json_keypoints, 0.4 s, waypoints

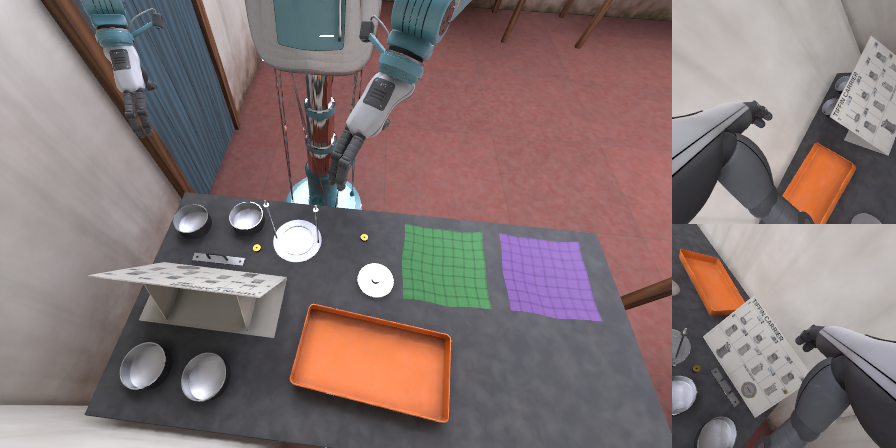R 494 -313 475, 0 0 -100, 95 32 0, 96, tips 15 -36 106, 21 129 107, 4 130 108. L 652 182 566, 0 0 -100, -89 45 0, 96, tips 15 36 106, 21 -130 107, 4 -131 108. Base. Camera 1035 177 965, -51 -5 -86, -12 99 2
{"right": {"points": [493.7, -313.5, 594.9, 438.8, -331.7, 474.8, 548.8, -295.0, 475.0], "thumb": [14.8, -36.4, 105.8], "index": [21.2, 129.5, 107.0], "middle": [3.9, 130.3, 108.1]}, "left": {"points": [652.3, 182.4, 685.6, 600.3, 208.3, 565.6, 704.0, 156.3, 565.6], "thumb": [15.5, 36.4, 106.3], "index": [21.3, -129.8, 106.8], "middle": [3.9, -130.6, 108.2]}, "base": [0.0, 0.0, 0.000]}

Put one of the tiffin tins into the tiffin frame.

{"right": {"points": [493.7, -311.8, 595.1, 438.8, -330.3, 475.1, 548.8, -293.5, 475.2], "thumb": [15.0, -36.1, 106.4], "index": [21.1, 129.5, 107.0], "middle": [3.9, 130.3, 108.0]}, "left": {"points": [652.7, 184.4, 685.0, 600.6, 210.1, 565.0, 704.3, 158.1, 564.9], "thumb": [15.4, 36.6, 106.1], "index": [21.1, -130.2, 107.4], "middle": [4.0, -130.7, 107.7]}, "base": [0.7, -34.2, 0.007]}
